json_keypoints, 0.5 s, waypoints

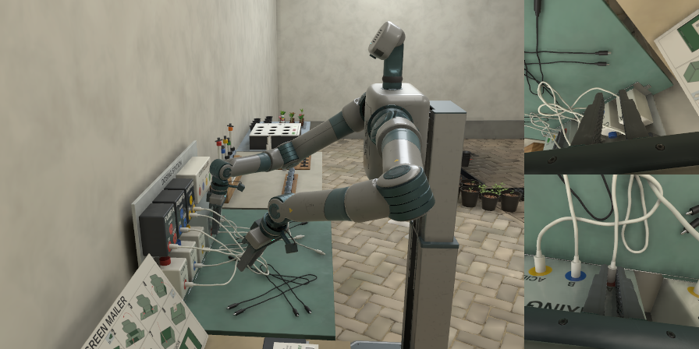R 691 -113 63, 15 -1 -99, 1 100 -1, 14. L 491 404 197, 47 -34 -81, 58 82 0, 25. Base. Camera 287 1672 887, 11 -94 -31, -99 -11 -3
{"right": {"points": [673.0, -111.5, 181.9, 690.8, -129.7, 63.5, 691.0, -96.1, 63.1]}, "left": {"points": [434.0, 443.9, 294.7, 504.1, 422.3, 197.1, 477.8, 385.2, 197.0]}, "base": [0.0, 0.0, 0.000]}

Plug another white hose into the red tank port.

{"right": {"points": [669.7, -112.4, 179.8, 689.7, -123.0, 61.5, 689.9, -102.7, 61.5]}, "left": {"points": [439.7, 444.1, 292.2, 509.4, 422.5, 194.3, 483.1, 385.4, 194.3]}, "base": [1.7, 0.1, 0.001]}
